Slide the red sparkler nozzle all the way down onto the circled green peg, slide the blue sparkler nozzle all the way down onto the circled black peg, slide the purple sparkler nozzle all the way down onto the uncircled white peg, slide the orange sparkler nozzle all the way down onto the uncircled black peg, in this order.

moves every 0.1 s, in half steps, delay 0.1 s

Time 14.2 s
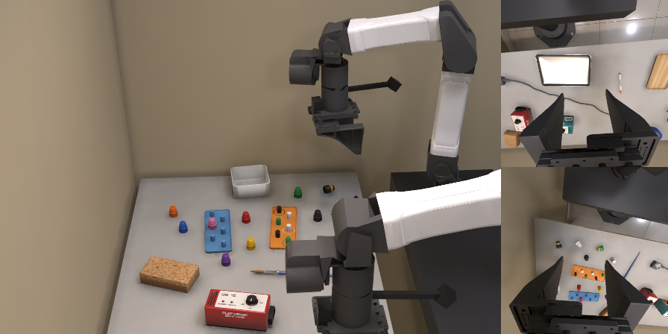C531 R552712629500600500502500400075 L543712464500600500501500400075

hold
R486506500500502504500
R466516498501502508500
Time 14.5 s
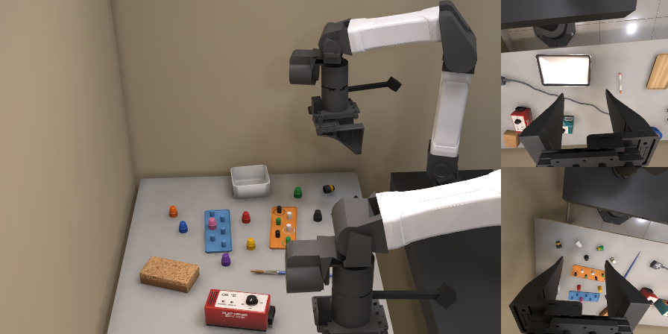C531 R551712629500600500502500400075 L543712463500600500502500400075

R441530495500504514500
R418540491500506520494
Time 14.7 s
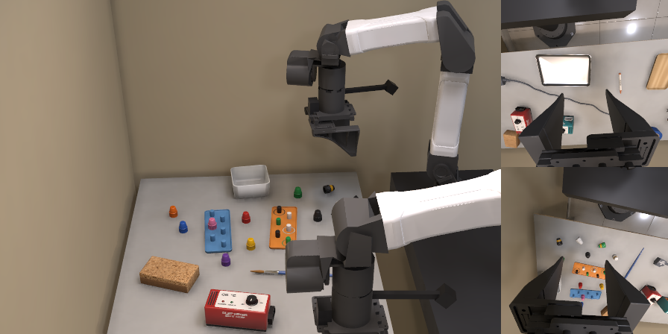C531 R547714629496600501501501400075 L543712463500600500502500400075

R402546489501508526500
R398548488499508526495
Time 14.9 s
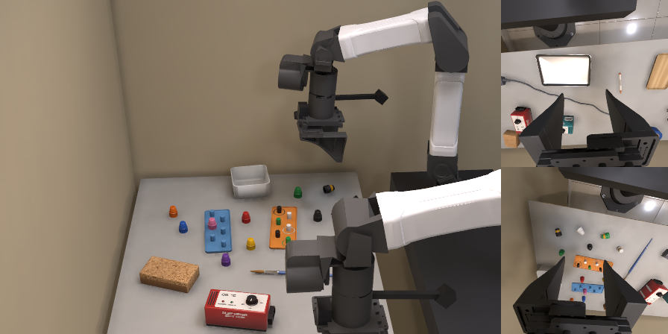C531 R539718628488599501498501400069 L543712463500600500502500400075

R400548488499508526500
R402550487499508524494
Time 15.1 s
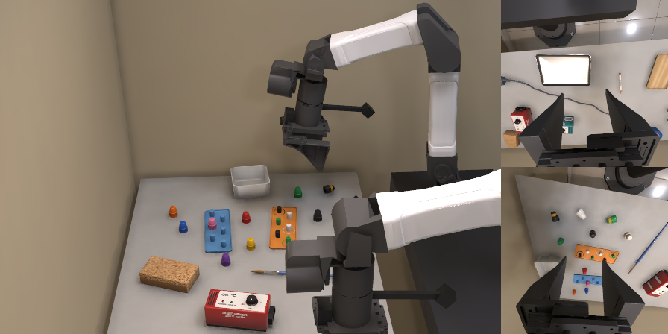C531 R529722627479598501495500400064 L543712463500600500502500400075

R400550486501508526500
R402550485501508524494
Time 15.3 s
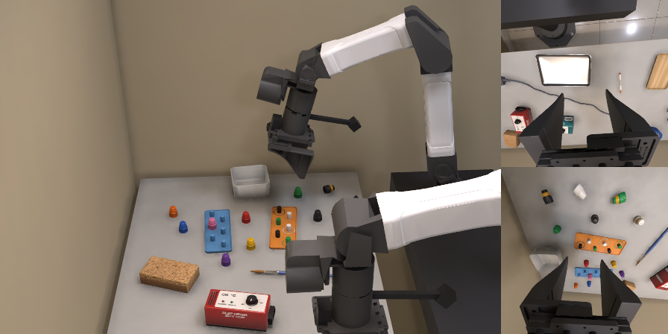C531 R519727626470595502492499400058 L543712463500600500502500400075

R404548485501508524500
R406550489501508524495
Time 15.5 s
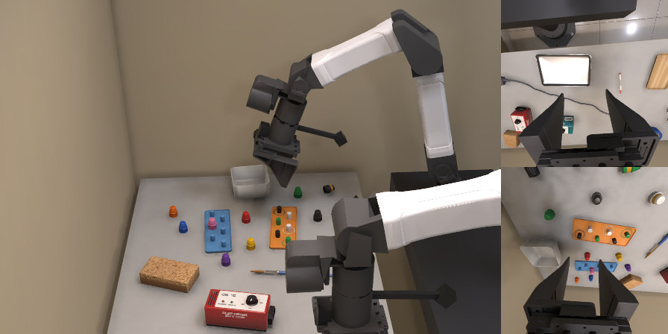C531 R509732624462592503490499401052 L543712464500600500501500400075

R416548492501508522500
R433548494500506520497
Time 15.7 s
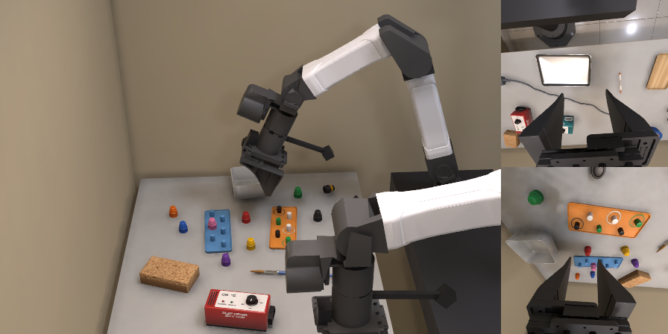C531 R500736623455589504487498401047 L543712463500600500502500400075

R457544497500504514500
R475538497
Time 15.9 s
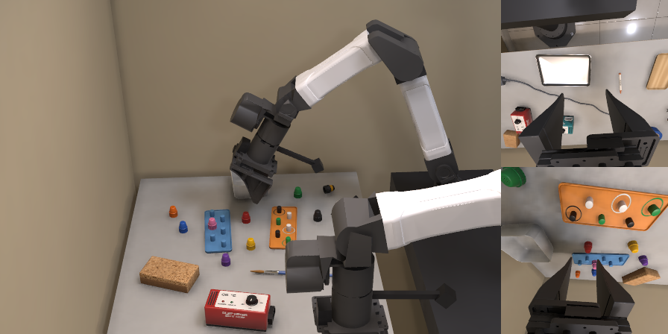C531 R494741622449586505485497401044 L543712463500600500502500400075

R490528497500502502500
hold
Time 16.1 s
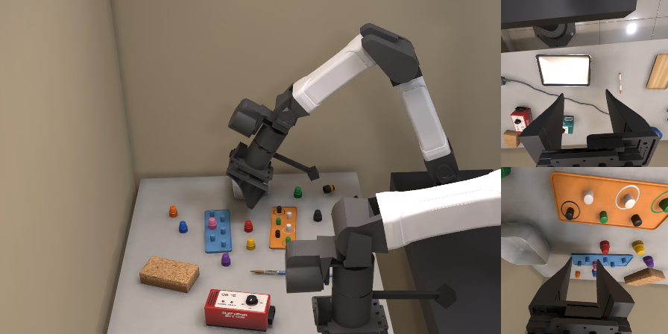C531 R492744622447585505485497401044 L543712463500600500502500400075

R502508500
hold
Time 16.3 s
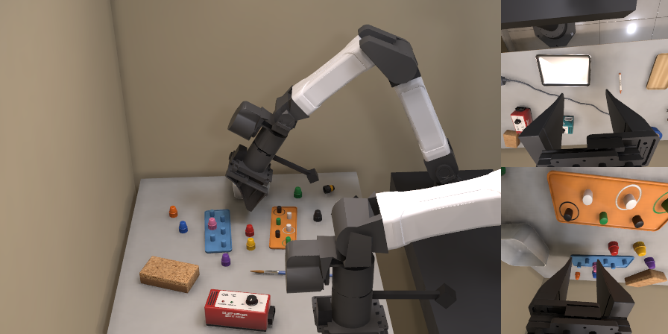C531 R492744622447585506484497401044 L543712464500600500501500400075

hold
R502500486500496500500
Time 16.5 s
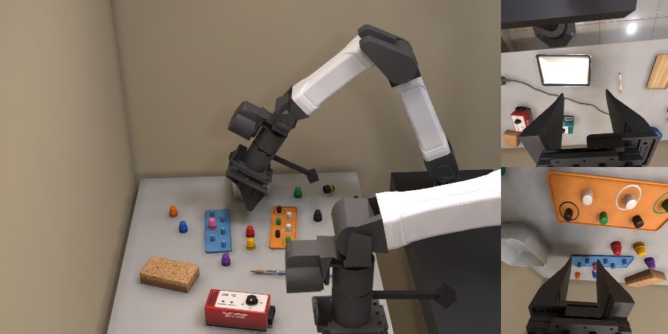C531 R492744622447585505484497401044 L543712463500600500502500400075

R506492467500490498500
R508490449500486498500
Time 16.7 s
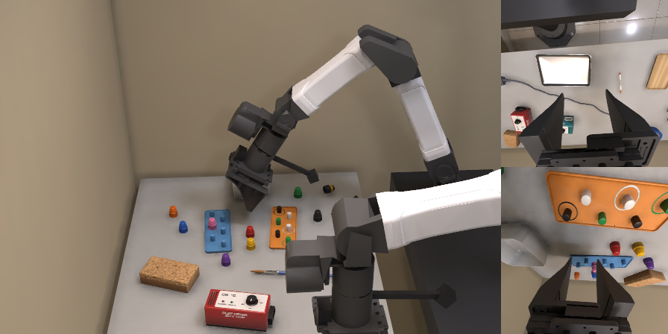C531 R492744621447585505486497401044 L543712463500600500501500400075

R510492434498482500500
R509498437498484502500
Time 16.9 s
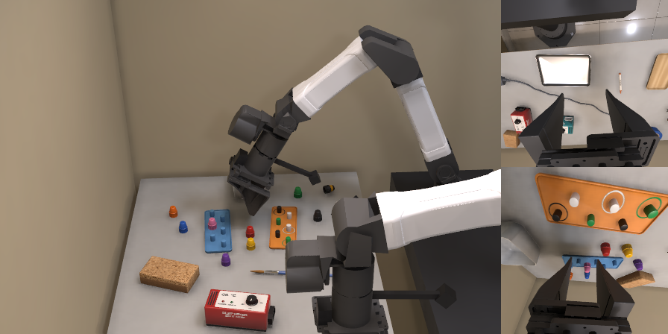C531 R493744615448585502491497400044 L543712464500600500501500400075

R507508453
R503510473
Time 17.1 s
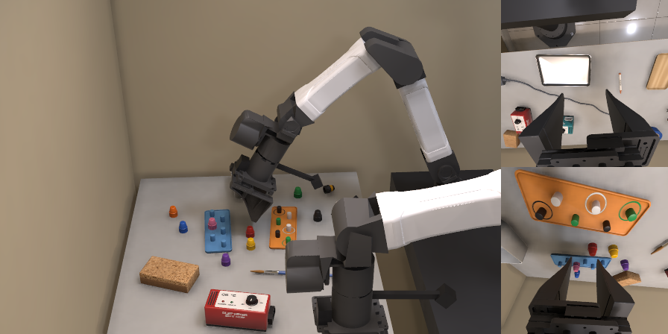C531 R494744609448585498496496400044 L543712463500600500502500400075

R501506488500498500500
hold
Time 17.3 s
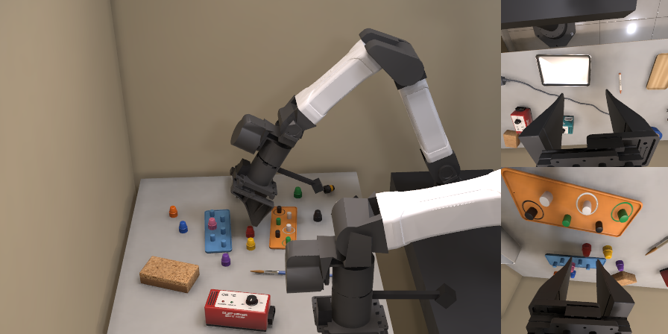C531 R494745607447585498497496400044 L543712463500600500502500400075

hold
R493520495
R487536493
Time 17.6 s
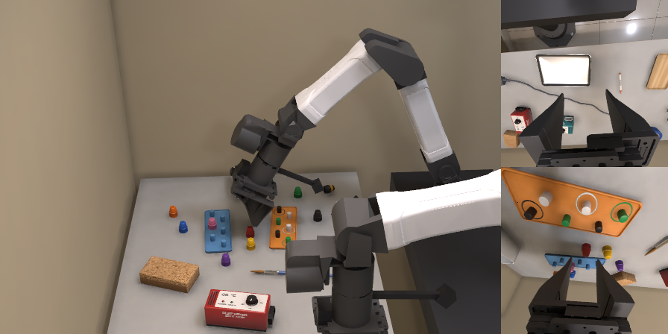C531 R494745607447585498497496400044 L543712463500600500502500400075

R485540496
R486528498
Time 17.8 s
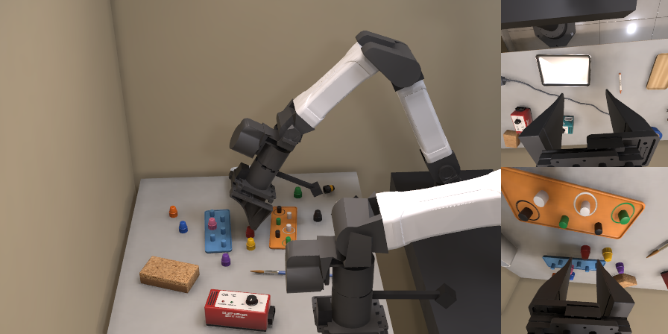C531 R493748606447585498497496400044 L543712464500600500501500400075

R488512499
R490504499
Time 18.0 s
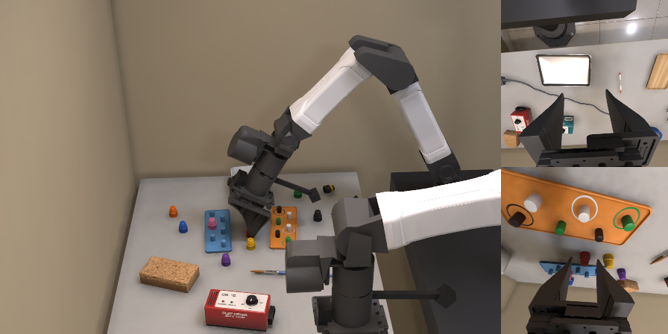C531 R492751606448585498497496400044 L543712463500600500502500400075

R496502496
R498502500500500500460
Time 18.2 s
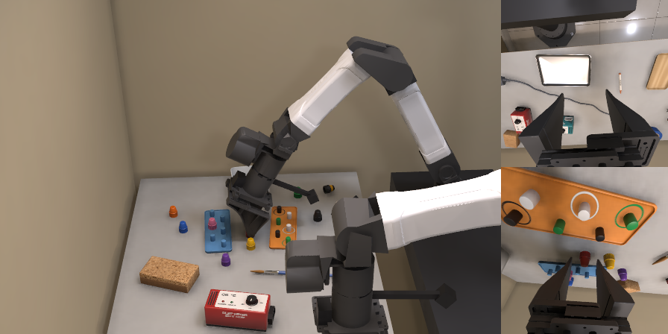C531 R491752606448585498497496400044 L543712464500600500501500400075

R500504500500500500460
R500504498500498500465
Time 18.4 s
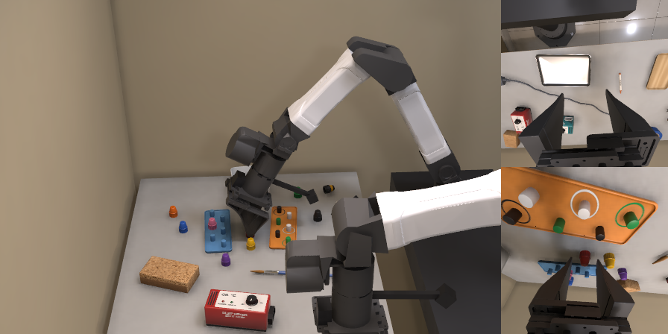C531 R491751607447585498497496400035 L543712464500600500501500400075

R500506500
hold
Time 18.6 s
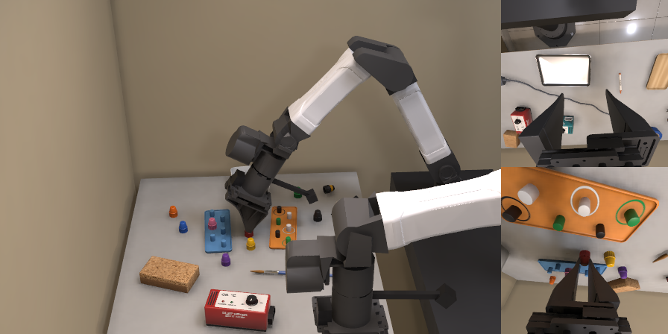C531 R491751607446584498497496400016 L543712463500600500502500400075

hold
hold
R506486499500500498500
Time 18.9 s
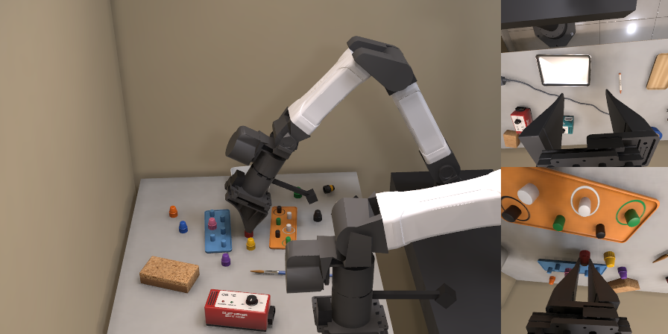C531 R491751606447584498498496400016 L543712464500600500502500400075

R512466497
R529446489
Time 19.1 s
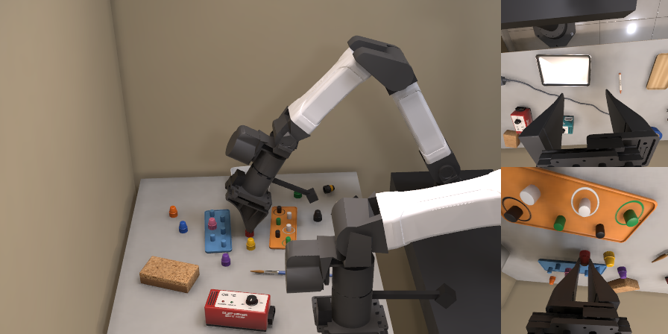C531 R491750606447585498498496400016 L543712463500600500502500400075

R546438477
R565454468
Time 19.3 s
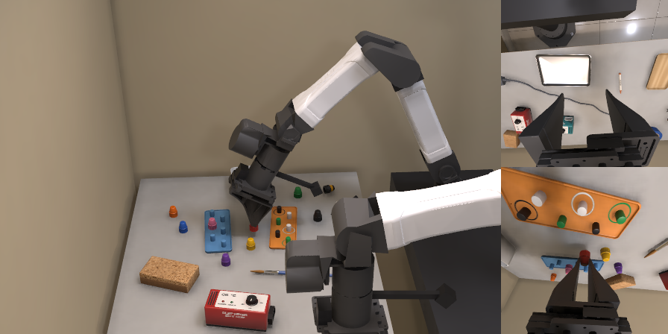C531 R495745605448585498498496400016 L543712463500600500502500400075

R576482465498500502500
R575508469
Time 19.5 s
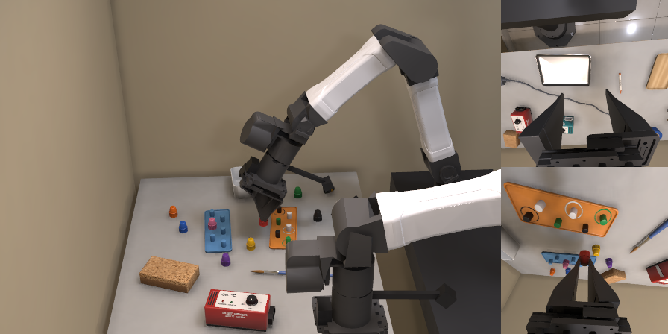C531 R501740602447585497498495400016 L543712464500600500501500400075

R560518477
R535522486
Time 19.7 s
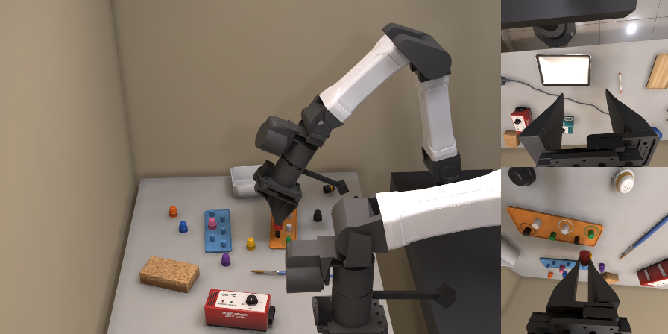C531 R509742599447585497498495400016 L543712463500600500502500400075

R515520494
R504512498
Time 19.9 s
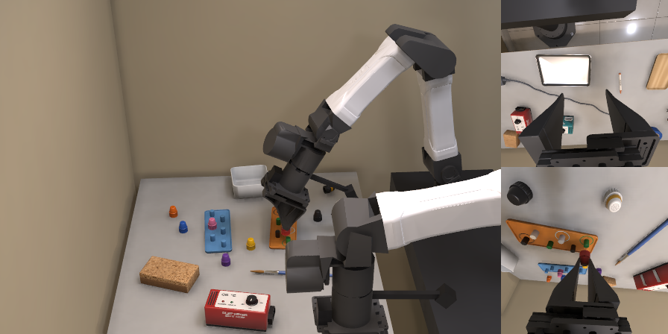C531 R512744598448585497498495400016 L543712464500600500502500400075

hold
R500502498
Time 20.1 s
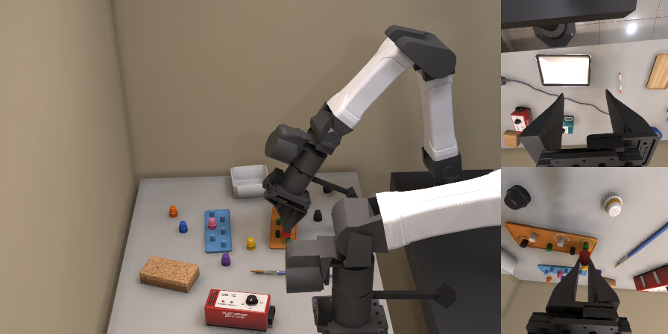C531 R512745598447585497498495400016 L543712463500600500501500400075

hold
R502502500
R506504499
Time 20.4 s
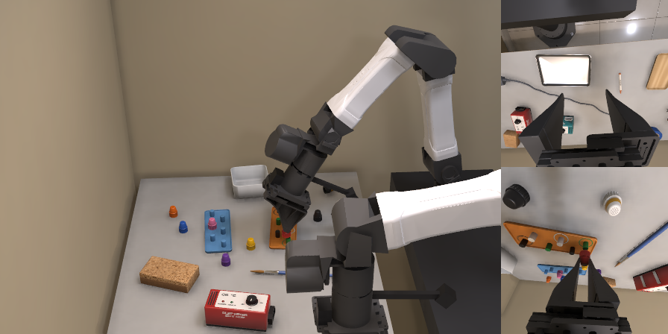C531 R512745597447585497498495400016 L543712463500600500502500400075

R510506497
R508504499
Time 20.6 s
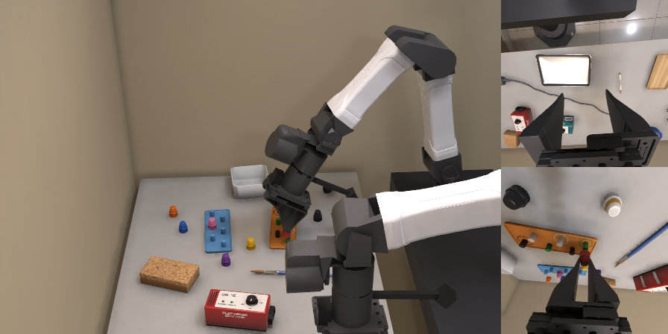C531 R512745597447585497498495400016 L543712463500600500502500400075

R502500500
hold
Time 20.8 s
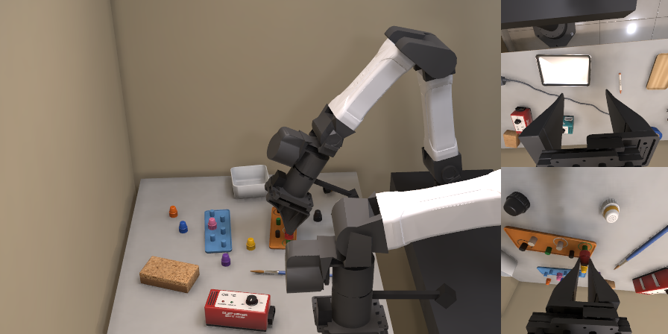C531 R513746597448585497498495400016 L543712464500600500501500400075

hold
R498500500
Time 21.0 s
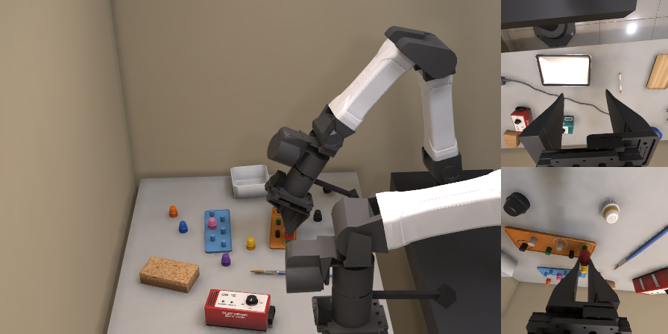C531 R513746597448585497498495400016 L543712464500600500501500400075

R498502502
R498508500
R500514498
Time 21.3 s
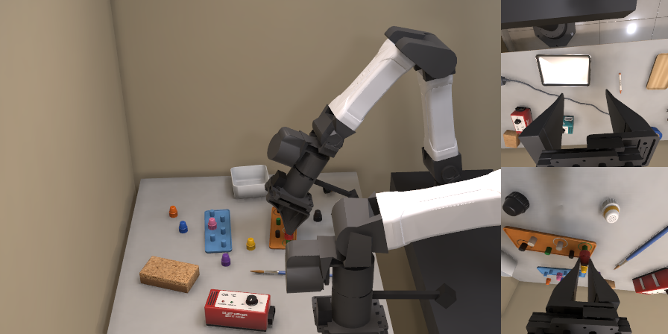C531 R513747598447585497498495400016 L543712464500600500502500400075

R500524498
R502530502
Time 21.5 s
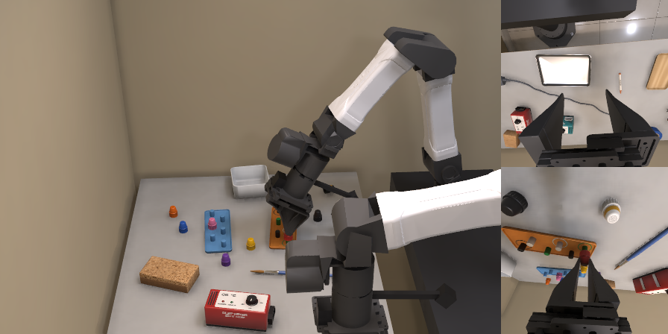C531 R513747597447584497498495400016 L543712463500600500502500400075

R502524502
hold
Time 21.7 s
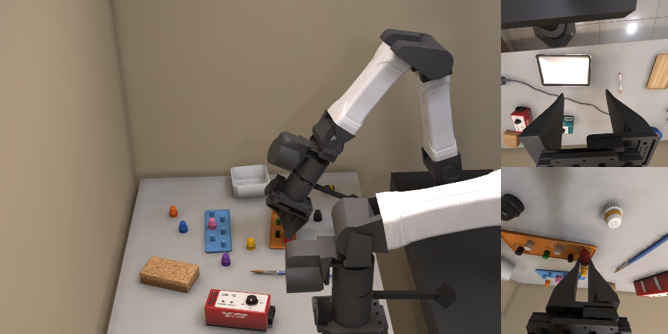C531 R513750597447585497498495400016 L543712464500600500501500400075

hold
hold
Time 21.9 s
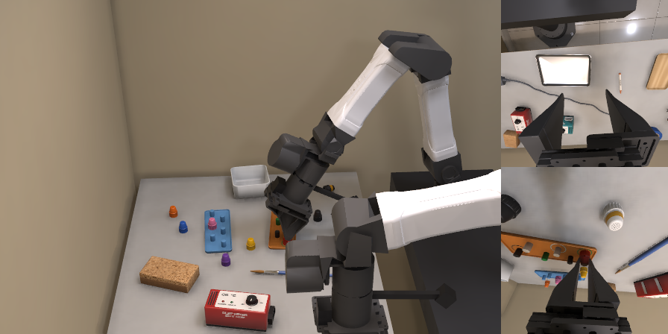C531 R512750597446584497498495400016 L543712463500600500502500400075

R506510501502500498516
hold
hold
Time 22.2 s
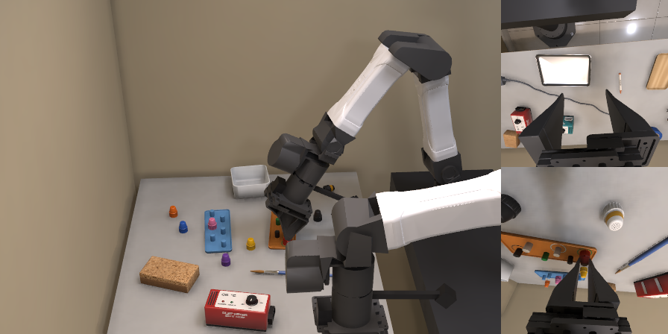C531 R512750597445584497498495400022 L543712463500600500502500400075

hold
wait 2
R506486501
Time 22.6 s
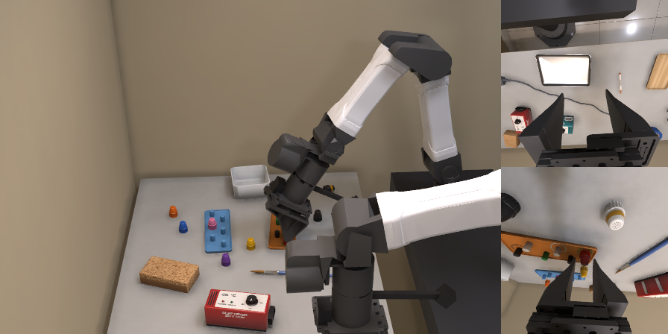C531 R512750597445584497498495400032 L543712464500600500501500400075

R500464502
R471444509500502498500
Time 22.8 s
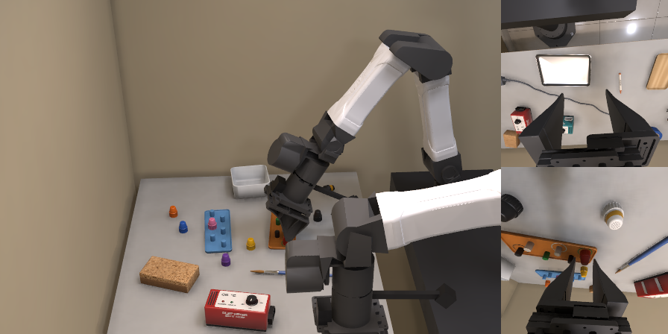C531 R513749598447585497498495400032 L543712464500600500501500400075

R437438515500502500503
R406452523500504502500
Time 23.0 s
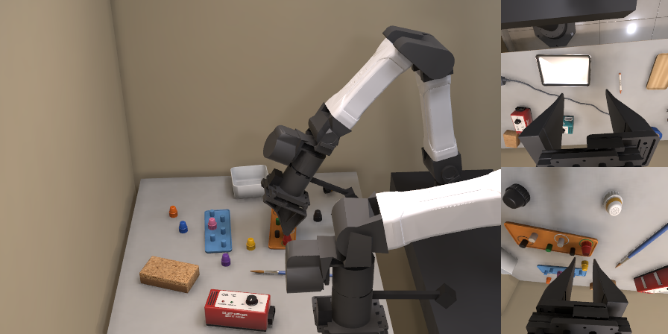C531 R509744598448585497497495400032 L543712463500600500502500400075

R396476526
R395496530500504500500
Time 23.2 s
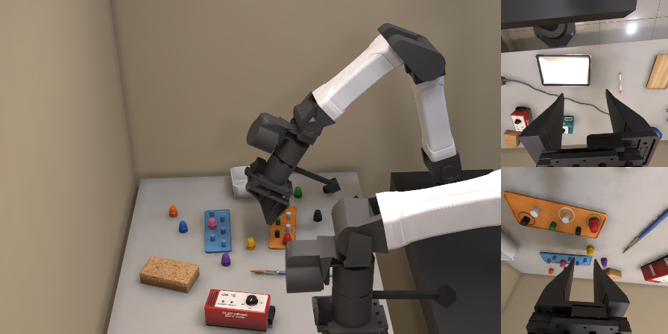C531 R499739600446584498496495400035 L543712464500600500501500400075

R397502532500504498504
R399502532
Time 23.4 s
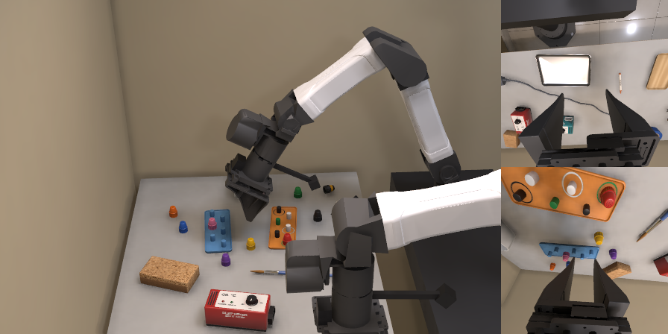C531 R489739603446584499495495400039 L543712463500600500502500400075

R397502532500502498500
R397504534500502498500
